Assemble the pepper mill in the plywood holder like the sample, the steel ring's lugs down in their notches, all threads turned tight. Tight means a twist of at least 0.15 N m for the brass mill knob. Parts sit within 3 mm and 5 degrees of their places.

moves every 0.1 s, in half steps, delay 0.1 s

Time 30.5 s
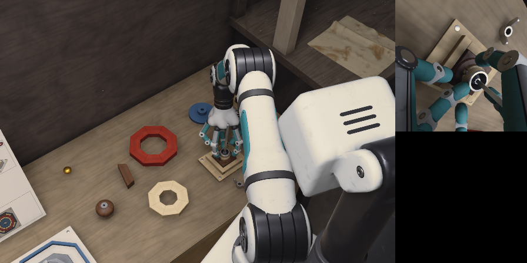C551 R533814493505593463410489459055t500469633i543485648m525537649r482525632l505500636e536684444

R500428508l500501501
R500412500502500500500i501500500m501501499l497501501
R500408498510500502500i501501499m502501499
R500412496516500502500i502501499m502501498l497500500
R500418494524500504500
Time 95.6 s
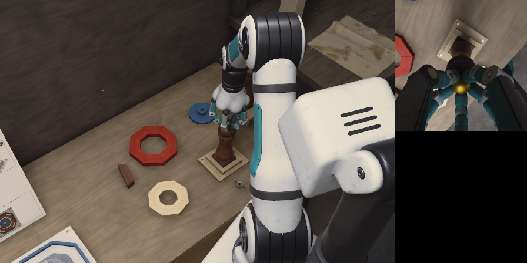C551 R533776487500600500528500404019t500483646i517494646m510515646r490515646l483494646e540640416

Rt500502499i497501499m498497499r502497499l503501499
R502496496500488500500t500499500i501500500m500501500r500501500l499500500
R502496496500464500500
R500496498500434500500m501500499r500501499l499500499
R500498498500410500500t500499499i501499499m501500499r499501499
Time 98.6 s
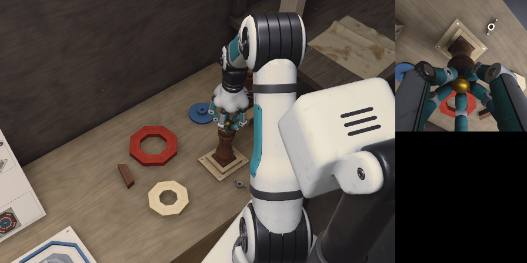C551 R533776487500600500413500451027t500478646i521493646m513517646r488517647l479494647e540640416

hold
hold
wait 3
R502500498
hold
hold
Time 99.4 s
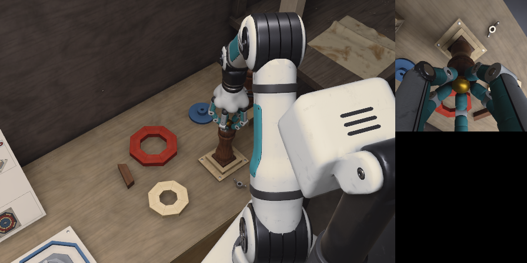C551 R533776487500600500415500448027t500478646i521493646m513517646r488517647l479494647e540640416

R500498498500498500500m499500500r501499500l501500500
R500498498500496500500t500504500i496501500m497497500r503496500l505501500
R502498498500500500500t500507500m497496500r503495500l506501500
R502498498500506500500t500504500i495501500m497496500r503495499l506502499
R502498498500520500500t500499500i497501500m500500499r501499499l502501499
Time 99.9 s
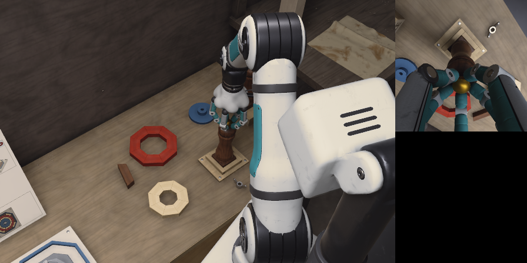C551 R533776487500600500415500448022t500481647i518494647m511516647r489515648l482494647e540640416

R500498496500538500500t500504497i494502496m496494496r505493495l507502496
R500498496500566500500t500509495i489504493m492490493r508489493l512503493
R502498498502590500500t500512494i485506491m489487491r510485490l517504490
R502498498502600500500i486506492m490488492r509486491l516504491
R500496498500602500500t500510495
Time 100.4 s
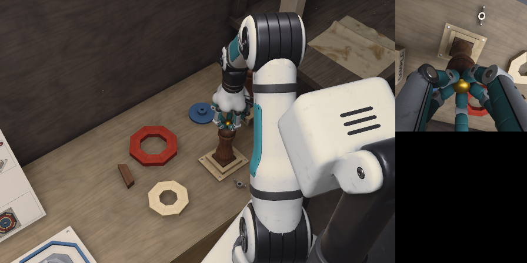C551 R533776487500600500400500492020t500482646i517494646m511514646r490514647l483495646e540640416

R500496498500604500500
R502496498500604500500l516503491
R502496498500602500500
R500496498500602500500
R500496498500604500500
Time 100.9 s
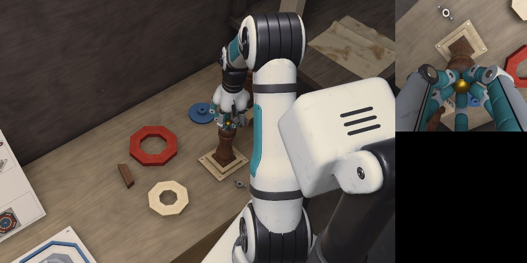C551 R533776487500600500444500583019t500482646i517494646m511514646r490514647l483495646e540640416

R500498498500604500500i487507492m490489492r508486491l516502491
R502498498500604500500
R502496498500602500500
R502496498500594500500
R500498498500584500500
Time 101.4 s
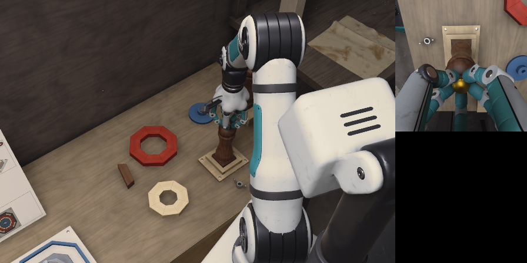C551 R533776487500600500527500596019t500482646i517494646m511514646r490514647l483495646e540641417

R500498496500570500500
R500496496502558500500
R502496498502546500500
R502496498500536500500
R500496498500534500500
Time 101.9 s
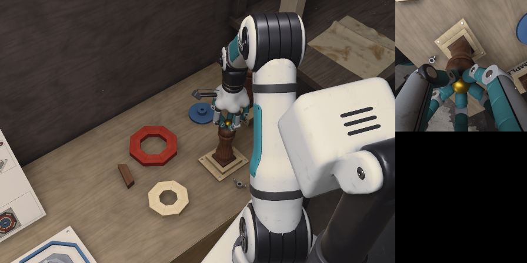C551 R533776487500600500578500563019t500482646i517494646m511514646r490514646l483495646e540640416

R500496498500534500500
R500496498500534500500
R502496498500534500500
R502496498500532500500i487508492r507486492l516501492
R502498496500532500500
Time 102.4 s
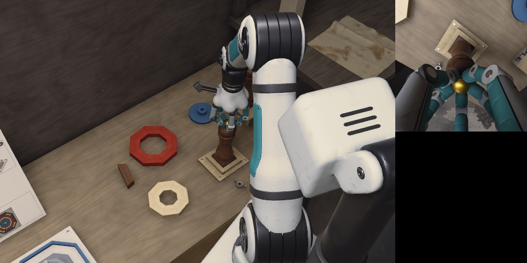C551 R533776487500600499595500533019t500482646i517494646m511514646r491514646l483495646e540641417

R500498496502534500500
R500496498502534500500
R500496498500534500500
R502496498500534500500i487509492m489490493r506485492l517500492
R502496498500534500500
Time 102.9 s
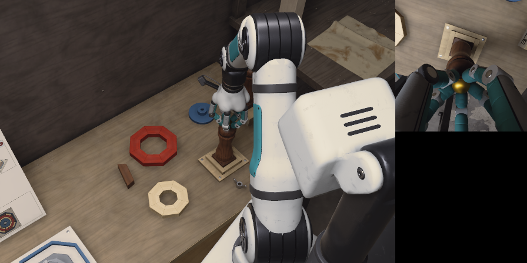C551 R533776487500600500600500502019t500482646i517494646m511514646r491514647l483495647e540641416

R500496498500534500500
R500498498500534500500
R500498498500534500500
R502496498500534500500t500511494i487510491m489490492l517499490
R502498498502534500500
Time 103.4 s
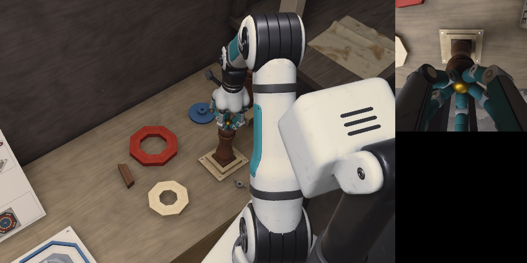C551 R533776487500600499596500472019t500482646i517493646m511514646r491514647l483495647e540641417

R500498498502534500500
R500496498500534500500
R500496498500534500500
R502496498500534500500i488511492r504484492l517499492
R502496498500534500500
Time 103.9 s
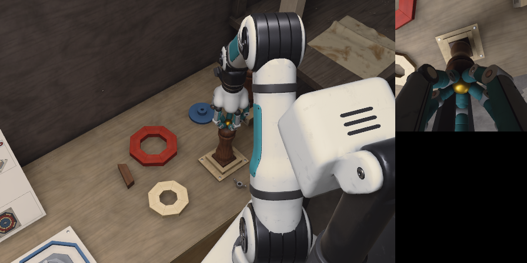C551 R533776487500600500584500446019t500483646i517493646m511514646r491515647l484494646e540641417

R502498498500534500500t500510495i488512492r504483491l515503492
R500498498500534500500
R500496498502536500500
R502498496502536500500r503482491l515504492
R502498496500534500500
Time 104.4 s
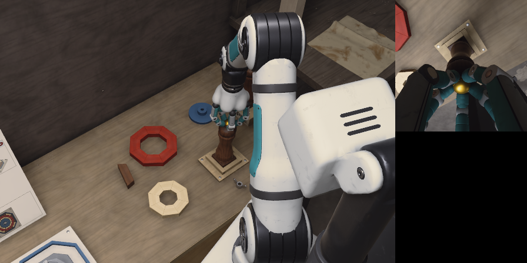C551 R533776487500600500561500421019t500483646i516493646m512514646r492516647l485493646e540641417

R502496498500534500500
R500498498500534500500i489514492m487490492r502481491
R502498498500536500500
R502496498500534500500
R502498498500520500500i487507492m486492492r501480490l516502491
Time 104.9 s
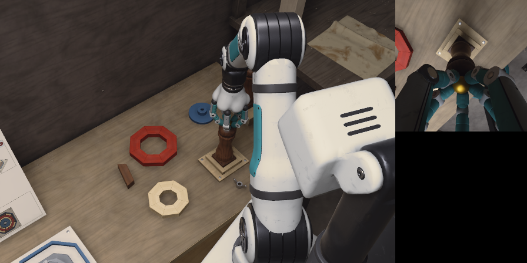C551 R533776487500600500534500406019t500483646i518498646m512513646r492516647l484495647e540641417

R500498498500508500500
Ri488506492m485493492
Ri487505492r507485491
Rt500508496i490504494m488495494r507490494l512500494
Rt500503498i497502498m496498498r502496498l504500498
Rt500499500i500501500m501500500r499500500l499500500
Ri501500500r499500500
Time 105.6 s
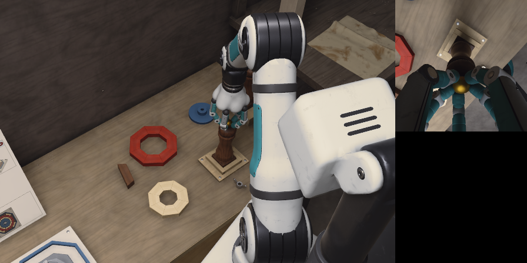C551 R533776487500600499529499404020t500482646i518497646m513513646r486512647l483495647e540641417

Rt500499500m500501500l500499500
Rt500499500i501500500r499500500l500499500
Rt500497499i503500499m501503499r498502499l498498499
Rt500497500i503499500m501503499l497498499
Rt500499500m501502500
Rt500499500i501498500m500502500r500503500
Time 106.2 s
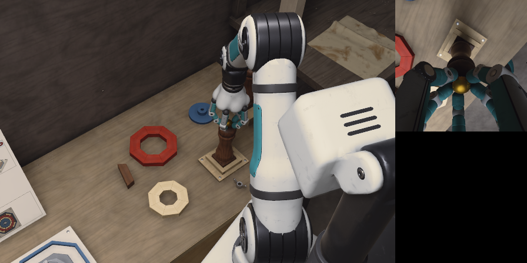C551 R533776487500600499528499404026t500479646i520497646m514515646r484514647l481494647e540641417

Ri500498500r502503500
Rt500499500i500498500m499501500
Ri500498501m499501501
hold
Rr501501500
R502494498t500497501i502499500m501502500r499503501l498499501
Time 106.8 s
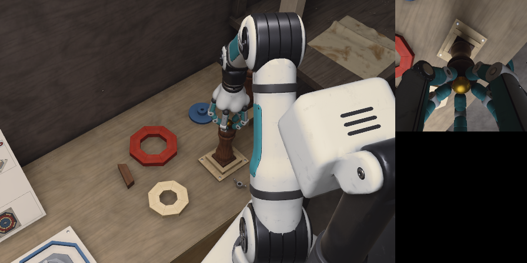C551 R533776487500600499528499404029t500477646i522493647m514518647r486517646l478493646e540641417

R502476498t500494501i505498500m503505500r497506501l494498501
R500452496t500491500i508497500m505508500r495508500l491497500
R500432496t500490500i510496500m506509500r494509500l489496500
R500420496t500491500i510497500m506508500r494508500l490497500
R502416498t500494500
